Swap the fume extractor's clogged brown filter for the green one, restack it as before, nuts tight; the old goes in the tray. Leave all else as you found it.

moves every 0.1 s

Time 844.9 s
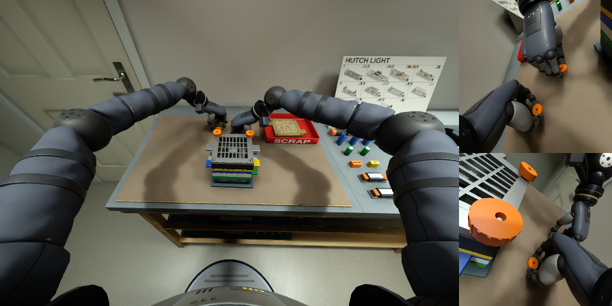C547 R514612370500600500405500530010t515529624i516563625m507544571r490540563l479539557e594555311 L490612388500600500408500462009t515470624i516435625m506457570r490460562l479460556e424556317 E500548

Rm500500497r500500497 Lm500500497r500500497l500500498
Rm500500497r500500497l500500498 Li501510497m500500497r500500497l500500498
Rm500500497r500500497l500500498
Lm500500497r500499497l500499498
R500499500m500500497r500501497l500501498 L500499500
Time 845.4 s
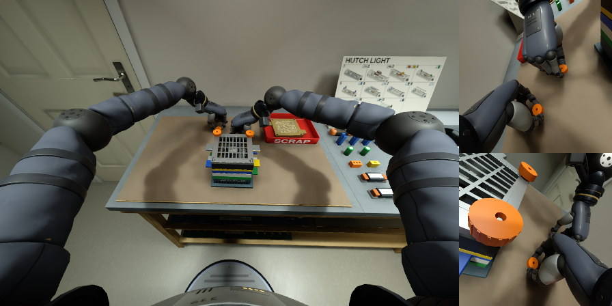C547 R514612370500600500405500530010t515529624i516563625m507544567r490540559l479540554e594555311 L490612388500600500408500462009t515470624i516436625m507457566r490460559l479460553e424556317 E500548

R500493500500502500500 L500492500500499500500
R500486500500504500500t501511497m500500497l500501498 L500483500500498500500m500499498r499499499l500499498
R500479500500505500500m500501498r499501499e503486498 L499473499
R500473499500505500500e502481498 L500466499500499500500
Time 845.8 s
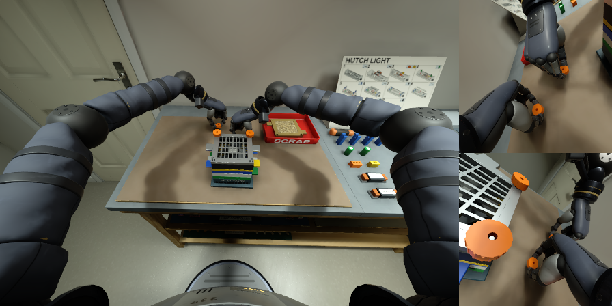C547 R514607370500600500406500535010t515529624i516563625m507544564r490541557l478541552e595552310 L490606388500600500408500460009t515470624i516436625m507456563r490458557l478459551e423553316 E500548

R500466499500504500500e502479497 L500457499500499500500m500499499r500498499e500476498
R501460500500504500500m500501499r500501499e501478497 L500451498500498500500e500471497
R501455500500505500500e501476496 L501448494
R500456496499505500500e501477495 L501452487500499500500
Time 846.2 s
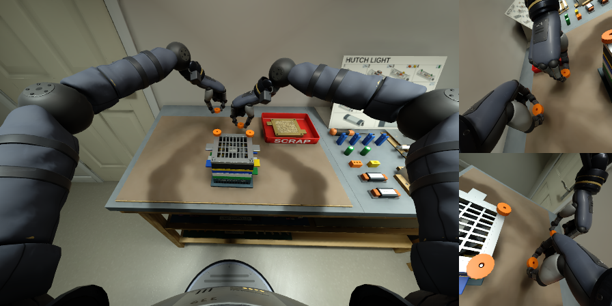C547 R514590370500600500409500541010t515529624i516563625m507545563r490542556l478541551e595541309 L490585387500600500409500458010t515470624i516436625m507455562r490457556l478458551e422541315 E500548

R501459488499505500500e505477492 L500463473500499500500
R502463479500505500500e511477488 L501475460500498500500
R502473468500505500500e517480484 L501487452
R503485460500504500500e521485482 L502495448499499500500
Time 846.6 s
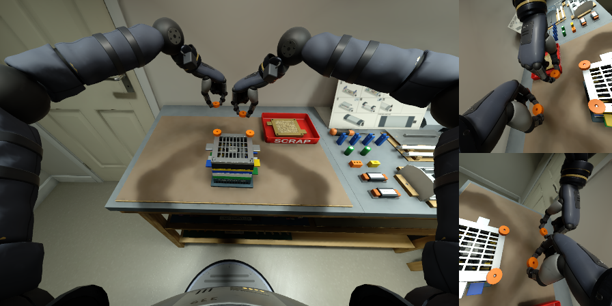C547 R515574361499600500412500548010t515529624i516563625m507546562r490542556l478541551e600531304 L491573372500600501410500456010t515470624i516436625m507455562r490457556l478458551e411532308 E500548

R505494456500504500500e522488481 L502500447499499500500
R505498456500505500500e521489480 L502500448499499500500
R504500455500505500500e519490480 L502500448499499500500
R504500455499505500500e516491481 L502500447499499500500
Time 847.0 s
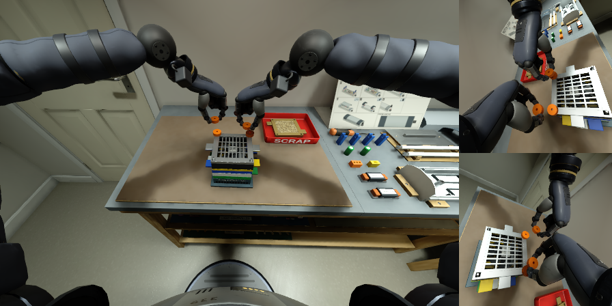C547 R517573342499600501416499554010t515529624i516563625m507546562r490542556l478541551e609526295 L491573349500600500411500454010t515470624i516436625m507455562r490457556l478458551e400526300 E500548

R504500456499504500500e513492483 L502500447500499500500
R504501459499504499500 L502500449500498500500
R503502465500505500500 L502501455t502490498
R502503472500505500500 L501503463499499500500
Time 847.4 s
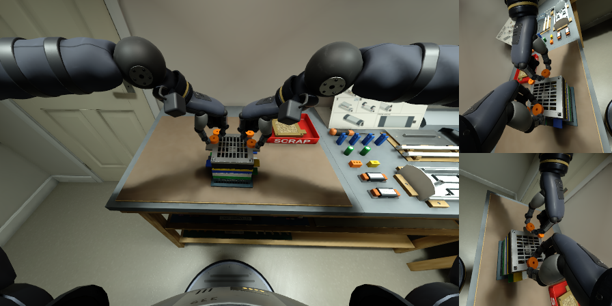C547 R518573324499600501420499560010t515529624i516563625m507546562r490542556l478541551e615524288 L492573327500600501412500452010t515470624i516436625m507455562r490457556l478458551e394522293 E500548

R502507482499505500500 L501508477499499500500
R501511492499504500500 L501511488499499500500
R500508498 L500509496
hold
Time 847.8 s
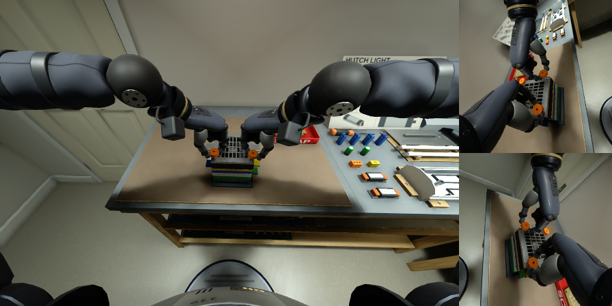C547 R518577319499600500424499565010t515529624i516563625m507546562r490542556l478541551e616524286 L492576320500600500413500451010t516470624i516436625m507455562r490457556l478458551e392523291 E500548

hold
L500499499
hold
hold
hold
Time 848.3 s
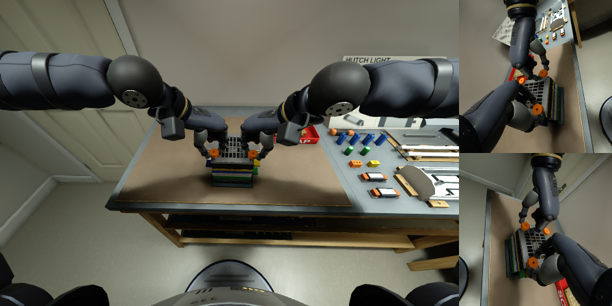C547 R518577319499600500424500564010t515529624i516563625m507546562r490542556l478541551e616524286 L492576320500600500413500451010t516470624i516436625m507455562r490457556l478458551e392523291 E500548

R500502500 L500502500
R499504500 L499504500
R499504500 L499504500
R500503500 L499503500
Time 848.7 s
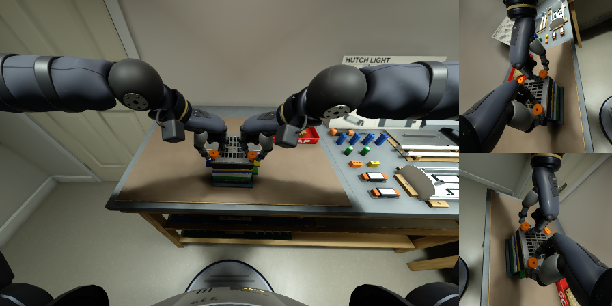C547 R518578319499600500424500564010t515529624i516563625m507546562r490542556l478541551e616524287 L492578320500600500413500451010t516470624i516436625m507455562r490457556l478458551e392523292 E500548

R500502500 L500503500
R500502500
R500502500 L500502500
R500502500 L500503500
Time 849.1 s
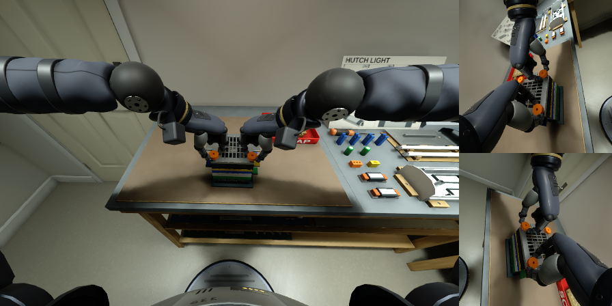C547 R518579319499600500424500564010t515529624i516563625m507546562r490542556l478541551e616525287 L492579320500600500413500451010t516470624i516436625m507455562r490457556l478458551e392524292 E500548

hold
R500501500
R500500500500501500500e499496499
R500500500
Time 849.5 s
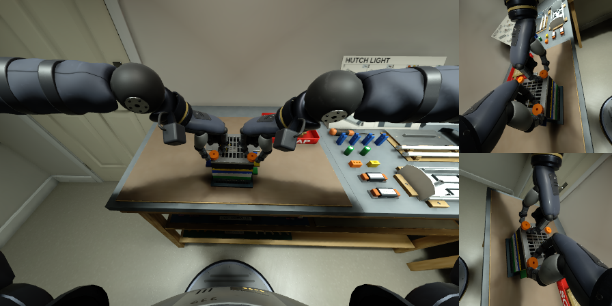C547 R518580319499600500424500565010t515529624i516563625m507546562r490542556l478541551e616524287 L492579320500600500413500451010t516470624i516436625m507455562r490457556l478458551e392524292 E500548

hold
hold
L500502501
hold
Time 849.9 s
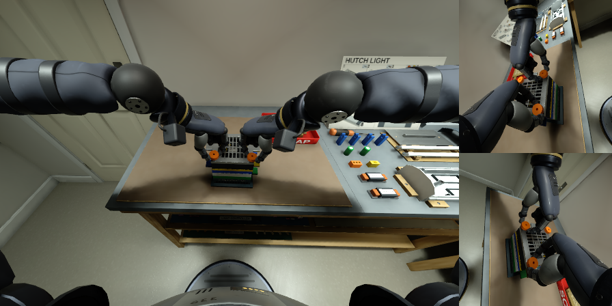C547 R518580319499600500424500565010t515529624i516563625m507546562r490542556l478541551e616524287 L492579320500600500413500451010t516470624i516436625m507455562r490457556l478458551e392524292 E500548

L499502501
L499502500
L499502499
hold
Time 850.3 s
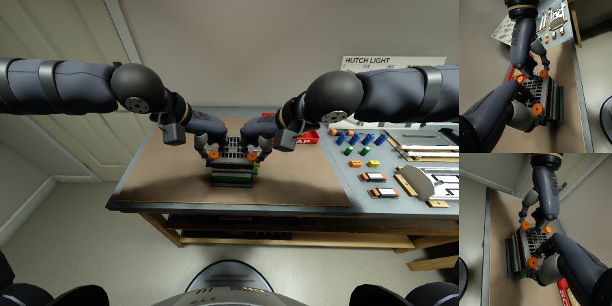C547 R518580319499600500424500565010t515529624i516563625m507546562r490542556l478541551e616524287 L492579320500600500413500451010t516470624i516436625m507455562r490457556l478458551e392524292 E500548

L499502499
L501500499
hold
L502499500
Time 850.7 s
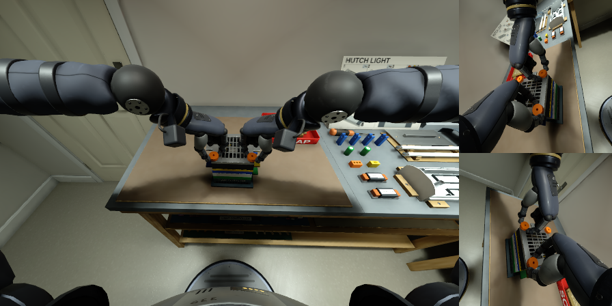C547 R518580319499600500424500565010t515529624i516563625m507546562r490542556l478541551e616524287 L492579319500600500413500451010t516470624i516436625m507455562r490457556l478458551e392524292 E500548

hold
L501500501t501489497i501509498
Rt502511497r500501499 L500500501
L499500500
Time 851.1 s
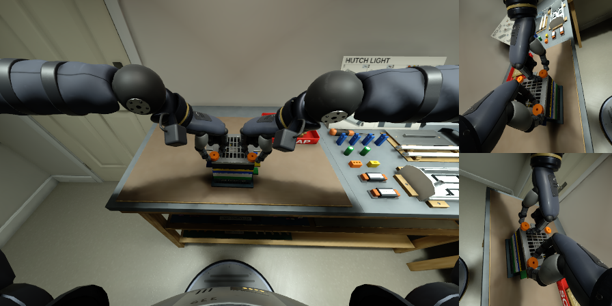C547 R518580319499600500424500565010t515529624i516563625m507546562r490542556l478541551e616524287 L492579320500600500413500451010t516470624i515436625m507455562r490457556l478458551e392524292 E500548

hold
hold
R500502500 L500501500
R500503500t501508498i501493498 L500503500t501492498i501507498
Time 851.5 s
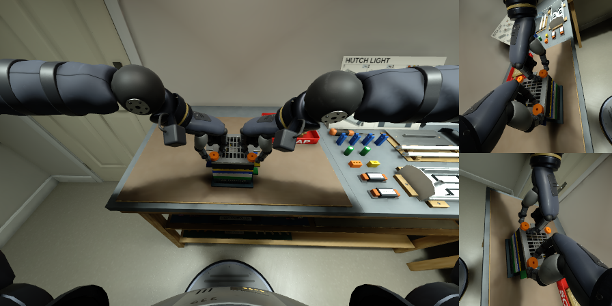C547 R518580319499600500424500565010t516529624i516563625m507546562r490543556l478541551e616524287 L492580320500600500413500451010t516470624i515435625m507455562r490457556l478458551e392524292 E500548

R500502499t500503499i500498499 Lt500497499i500502499
R500500499500497500500t500499500i500501500 L501500501500497500500t500501500i500499500
R500499499500483500500t500498500i500502500 L501499500500483500500t500502500i500498500e507486498
R500499500500468500500t500497500i500503500e506526506 L501499500500468500500t500502500i500496500
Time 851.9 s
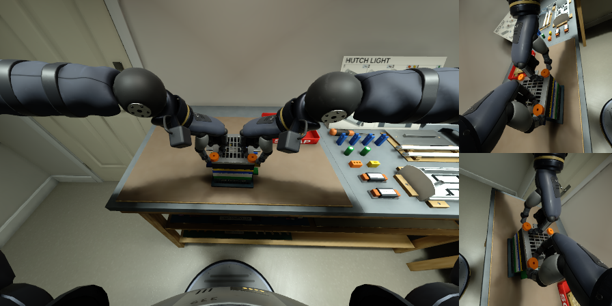C547 R518580319500600500417500556013t516527624i515565625m507546562r490543556l478541551e617526287 L492580320500600499419500441013t515472624i515434625m507455562r490457556l478458551e394522292 E500548

R501500500500460500500t500496500i500504500e503543515 L501500499500460501500t500503500i500495500e521478505
R502501501500455500500t500495500i500506500m500499505r500498504l500499502e496547521 L501501500500455501500t500506500i500495500m500501505r500502503l500501504e530482513
R501501502500452500500t500496500m500499506r500499504l500498505 L501500501500452500500m500502507r500501503l500501503
R499501501500450500500m500500506r500498507l500499504 L500500501500449500500m500501508r500502506l501502505
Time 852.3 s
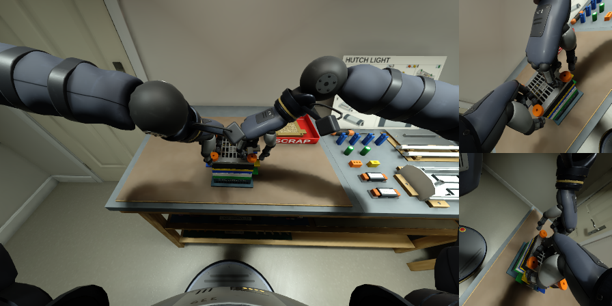C547 R519580319500600499400500494020t516522624i515571625m507544567r490541559l478540554e615543295 L492580320500600499471499404020t515477624i515429625m507456567r490458558l478459553e405512295 E500548

R499500499501448500500t499499500m500500506 L499500500500448500500m500500506r500501504l500500503e556473510
R500500499501447500500m500499505r500500503l501500502 L500500499500447501500m500500505l500500503
R500500500500447500500t500506500i500496500m499499504r500500503l501499504 L500499499500447501500t500493500i500504500r500501504l501501504
R499501501500448500500t500512500i500490500r500500503e458503525 L500500500500447501500t500489500i500510500l501501503e549491505
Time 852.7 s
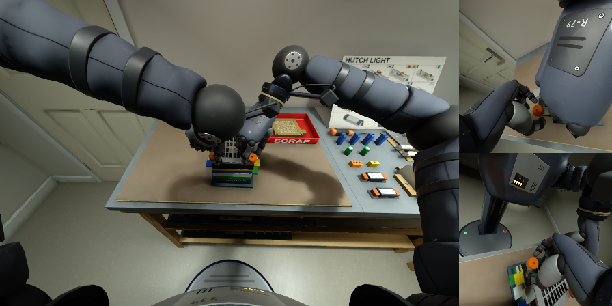C547 R518580319500600499434500424020t515522624i516571625m506544573r490541564l479539558e600549307 L492580320501600500548500412019t515477624i515429625m507457574r490460563l478460558e428503300 E500548

R499500501500454500500t500505500i500494500m500500501 L500501500500454500500t499493500i500510500r500500503
R499500500500474499500t500504499i500496499m500500499r499500500l500501500 L500500499500474500500t500497499i500503499r500500501
R499500499501492499500t500507498i501492498m500500497r500500497l500500498 Lt502493497i501504498m500500497r500499498l500500498
Rt500511497i501490497l501500497 Lr500500497l501500497
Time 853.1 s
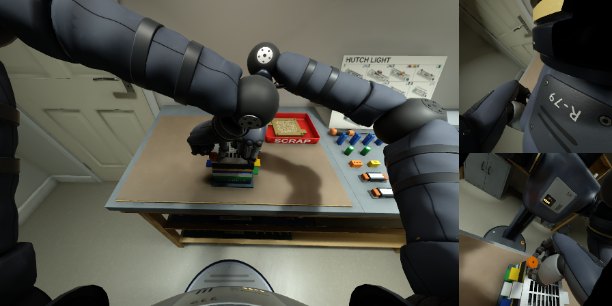C547 R518580319500600499472499404011t516528624i515566625m506544572r490540565l479539559e590549312 L492580320500600500581500441011t514472624i516435625m507457573r490460565l479461559e439502300 E500548

Rt500507498i501494498m500500497r500500497l501500497 Lt502496499i500501500m500500497r500500497
R501500500500507500500t499504499i500497499m500500497r500500497 L500499500500507500500t502497500m500500497r500500497l501500497
R501500500500528500500m500500497r500500497l500500498e524498489 L500500500500527500500m500500497r500500497
R501500499500547500500m500500497l500501498 L500500499500546500500t501496500i500502500m500500497r500499498l500499498
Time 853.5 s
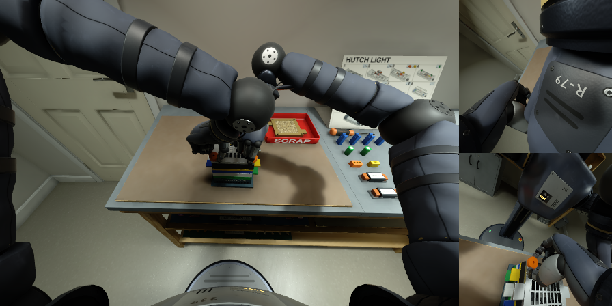C547 R518580319500600500455500411011t514529624i515565625m506544569r490540561l479539555e594548310 L492580320500600500568500427011t515472624i516435625m507457569r490460561l479461555e435502300 E500548

R500499499500554500500t502505499i501496499r500501498e543494474 L500500499500554500500t500494499i500503499m500499498r500499498e451509494
R499499500500555500500t502506499i501495499m500501498l500501499 L499500499500555500500t499494499i501505499m500499498l500499499
R499499501500555501500t503507499i501494499m500501498r500501498l500501498 L499500500500554500500t499493498i501507498m500499498r500499498l500499498
R500500500500553501500t502508498i500493498m500501498r500501498e531484471 L499500500500553500500t499492498i501508498m500500497r500499498e444528489
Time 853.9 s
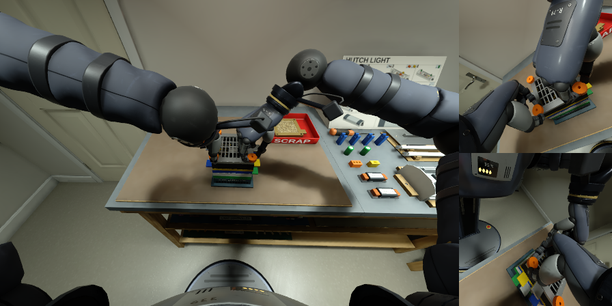C547 R518580319501600500404500472010t515529624i516565625m506545566r490541559l479541553e612546299 L492580320500600500493500400010t516471624i516435625m507455566r490459559l479459553e412509298 E500548

R500500500500549501500m500500498r500501498l500501498e522475474 L499500500500549499500t499491498i501508498m500500497r499499498l500499498
R500499500500546501500t502509498i501491498m500500498r499501498 L499500500500546499500t499490497i501508498r499499498
R500499500500543501500 L499500501500543500500i501509498
R499500500500541500500t502510498r500501499e498477494 L500500502499541500500t498490497i501510497
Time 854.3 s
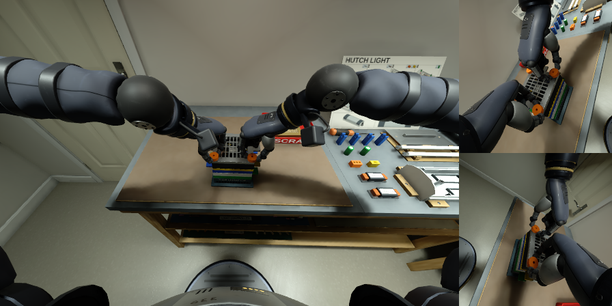C547 R519580319500600500406500534010t515530624i515564625m506545563r490542557l478542551e618536290 L492580320499600500436500423009t516470624i515435625m507455563r490458557l478458552e395521294 E500548

R500500500500541500500r500501499 L500500502499541499500r500499499
R499500500500542500500t502511497i501490497e484473505 L500500501499541499500e491537510
R499500500499542500500e475469509 L500500502499541499500e500548518
R499500501499544500500 L500500502499544499500e510547522
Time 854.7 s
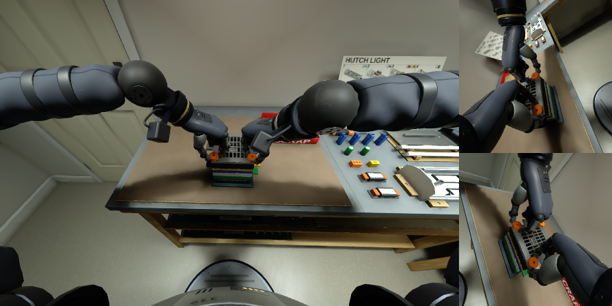C547 R518580319499600500450500587009t514530624i515564625m506545563r490543556l478542551e612524292 L492580320499600500402499483010t516471624i515436624m507456563r490457556l478458551e392537297 E500548

R499500500500549500500 L500500502499548500500
R499500500500552500500e446469520 L501500501499551500500
R499501501499554500500 L501500501499554500500
R500501500499555499500e442479514 L501500501499555500500
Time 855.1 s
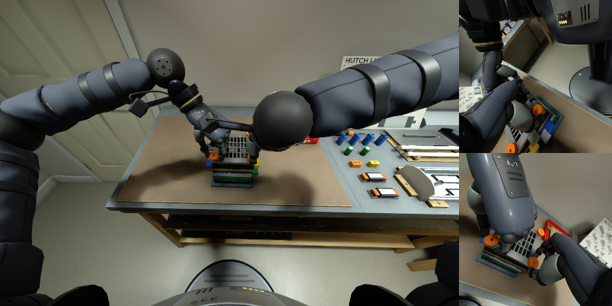C547 R518580319499600501513500599009t514530624i515565625m506545563r490543556l478542551e591512299 L492580320499600501411499546010t517470624i515436624m507456563r490457556l478458551e403548307 E500548

R500501500499555499500e445482509 L501500501499555500500e545502524
R500500500499547499500t502506499i501494499e454480500 L502499501499547500500t498494499i501506499
R500500499499526499500t500501500i500499500 L502499501499526500500t499499500i500501500
Rt500499500i500501500 Lt500502500i500499500
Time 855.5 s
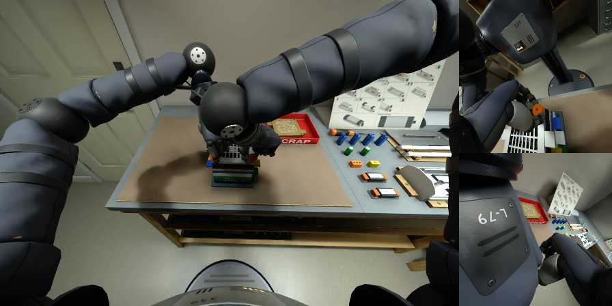C547 R519580319500600501577499564010t514530624i515565625m506545563r490543556l478542551e574505300 L492580320501600501466499594010t517470624i515435625m507455563r490457556l478458551e417549314 E500548

Rt500497500i500502500 Lt500503500i500498500
Rt500496500i500503500 Lt500504500i500498500
Rt500494500i500505500m500500502r500499501l500499501 Lt499506500i500496500m500500502r500501501l500501501
Rt501494500m500499505r500500503l500500503 Lt499505500m500501506r500500503l500502504
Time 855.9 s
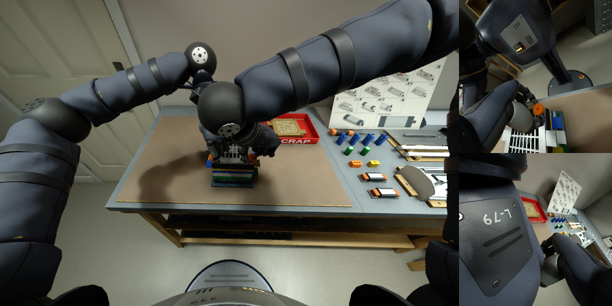C547 R518580319500600500577500564016t513526624i515569625m506545564r490543556l478542551e573505300 L492580320500600500466500594016t517475624i515431625m507456564r490457556l478459551e417549314 E500548

Rm500500506r500499504l501498505 Lt499504500i500497500m500502507r500502505l500501503
R500500500i500501500m500500506r500497505l500499503 Lt499502500m499501507r500501503l501502503
Rt501499500m500500506r500497504l501498504 Lm499500505r500503504l501501504
R500500500500492500500m500499504r500498503 L501500500500492500500i500499500m500500502r500502504
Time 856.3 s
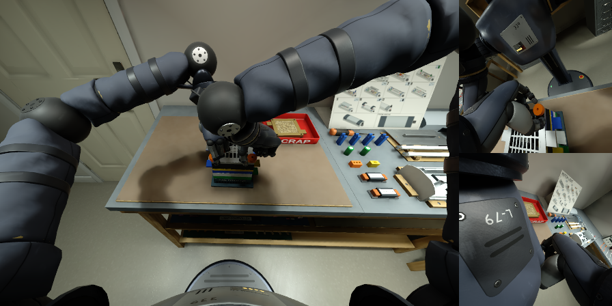C547 R518580319500600500577500564021t515522624i515572625m506544571r490540562l478540556e573505301 L492580320500600500466500594021t516478624i515428625m506457572r490459561l479461556e418549314 E500548

R500500500500470500500m500500502r500500502l501499503e523502495 L500500499500470500500m500499502l500499503e475496489
R500499500500453500500m500500501r500500502 L500500499500452500500r500500502l500500502
R500498499501447500500m500500501 L500499499500446500500e457491476
R501499499501446500500r500501501e557521487 L500499500500446500500r500499501
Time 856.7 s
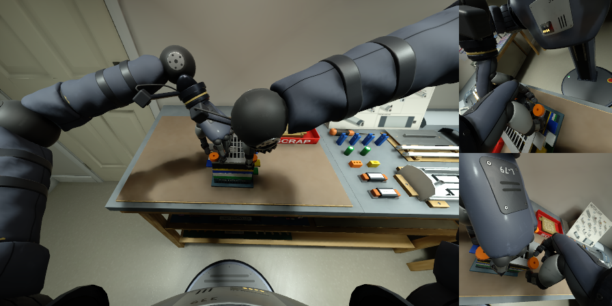C547 R518580319500600500527500596021t515521624i515572625m506543574r490539565l479539559e589508298 L492580320499600500419499558022t516478624i515427625m506456574r490461565l478461559e404546308 E500548

R501500500500446500500r500501501 L500500500500446499500r500499501
R501500500500449500500e553531482 L500500500500449499500e472479475
R501500500500453501500 L500499500500453499500
R500500500500457501500 L500499499500456500500e491472484
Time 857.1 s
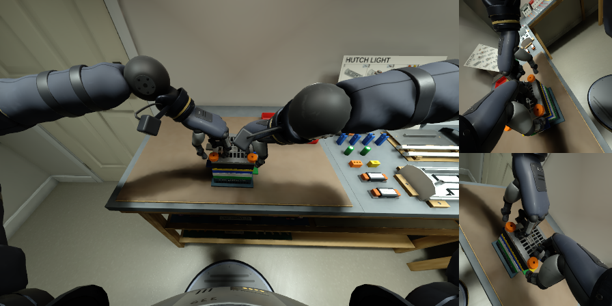C547 R518580318500600500452500588021t515521624i515572625m506543574r490540566l479539559e610520291 L492580320499600500401499485022t516479624i515427625m506456574r490460566l478461560e392537297 E500548

R500500501500459500500 L500500499500458500500
R500500501500459500500 L500500500500459500500
R500500501500459501500 L500500501500459499500e513474500
R500500501500458500500e503537512 L500500501500457499500e522468503
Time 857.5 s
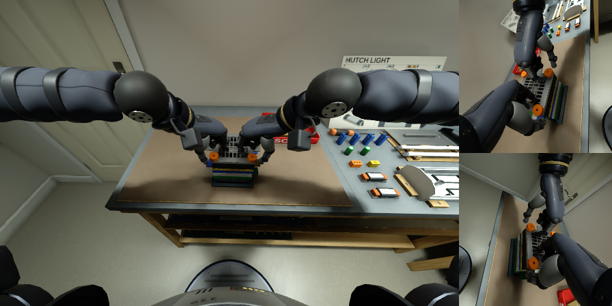C547 R518580319500600500410500543021t515521624i515572625m506543574r490540566l479539559e618531289 L492580320500600500428500430022t516479624i515427625m506456574r490460566l478461560e394526295 E500548

R500501501500456500500e493547522 L501500500500455500500
R501502501500452500500 L501500500500452500500
R501501501500448500500 L500500501500448500500e551470513
R500500500500446500500 L500500500500446500500
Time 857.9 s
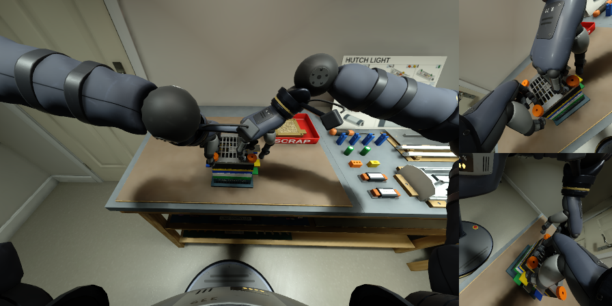C547 R518581319500600499404500473021t515521624i515572625m506543574r490540566l479539559e612546298 L492580320501600500493500400022t516479624i515427625m506456574r490460566l478461560e411512299 E500548

R499500499500445500500 L500500499499445500500e558479510
R499500500500445500500t500508500i500492500 L500500499499445501500t500492500i500507500
R499500500501445500500t500501500i500497500 L500500500499445501500t499489500i500511500
R499501500501457500500t500506499i500494499m500500499r500500499l500501499 L500500499500457500500t499493500i500508500
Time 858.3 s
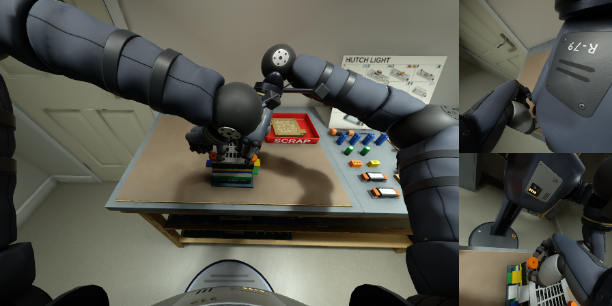C547 R518580319499600499455499411015t515525624i515568625m506543574r490540566l479539559e594550311 L492580320500600500568500427013t515473624i515433625m506456574r490460566l478461560e433506303 E500548

R499500500500480499500t500503500i500495500m500500501r500500501l500500501 L500500499500479500500t500497499i500503499r500500499l501500499
Ri500496500m500500501r500500501l500500501 Lt502493498i501505498m500500497r500500497l501499498
R500500499501500499500t500502500i500502500 Lt502490497i501508497l501500497
Rt500501500i500498499 Lm500500497r500500497l501500497
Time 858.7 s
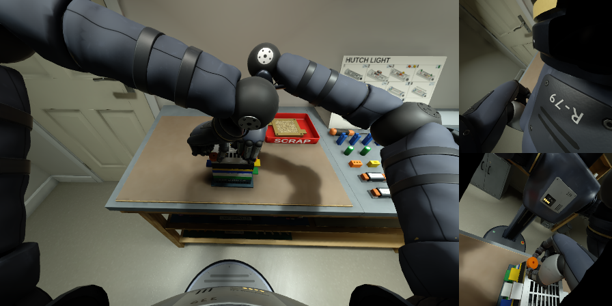C547 R518580319500600499472499404012t515527624i515566626m506543574r490540566l479539560e590551313 L492580320500600501581500441011t515472624i516435625m506456572r490460564l479461558e437506303 E500548

Rt501505499i501493499m500500498r500500498l500500499 Lt501489498i501509498m500500497r500500497
R500500500500512500500t501507498i501491498m500500497r500500497l501500497e511496495 L500500500500513500500m500500497r500500497l500500498
R500500500500534500500m500500497r500500497 L500500500499535500500m500500497r500500497l500500498e476499495
R501500500500550500500t501508498i501491498m500500497r500500497l501501497 L500500500500549500500m500500497l500500498
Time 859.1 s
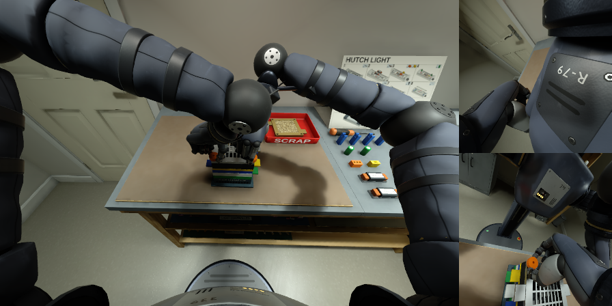C547 R518580319500600500450500413011t515528624i515564625m507543572r490540564l479539557e595549310 L492580320500600499564499423010t515471624i515436625m506456568r490460560l479461555e432506302 E500548

R501500500500555500500t501509498i501490498m500500497r500500497l501500497 L500500500500554500500t500492497i501507498m500500497r500499497l500499498
R500500501500555500500t502510498i501489497m500500497r500500497l500500498e541492471 L500500500500554500500t500496498i501504499m500500497e445519492
R500500501500555500500m500500497r500500497l500500498 L500500500500554500500t500497499i501503499m500499498l500499499
R501500500500553501500t502510498m500500497r500500497l500500498 L500500500500552500500t500495499m500499500r499498500l500499500e447528487
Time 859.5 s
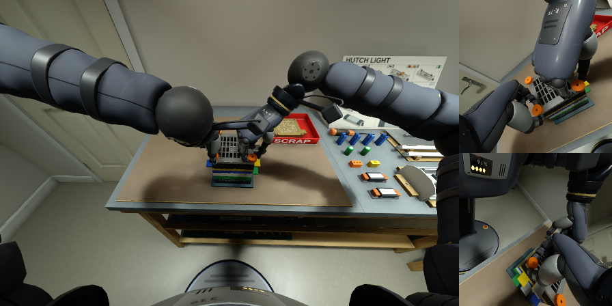C547 R518581319501600499403501478010t515528624i515564625m507544568r490540560l479539555e612546298 L492580320500600499487499401011t516471624i516436625m506456564r490459557l479460553e410514299 E500548

R501500500501548501500m500500497l500501498e521478476 L499500500500548499500t499493499i501505499l500499500
R501500500501545501500 L500500500500545499500t499492498i501506499m500500499r500499499l500499499
R500500499500543501500m500500497r500501498l500501499 L500500501500542500500t499491498i501507498
R500500499500542501500e497477495 L500500501500541500500i501509498r500499499
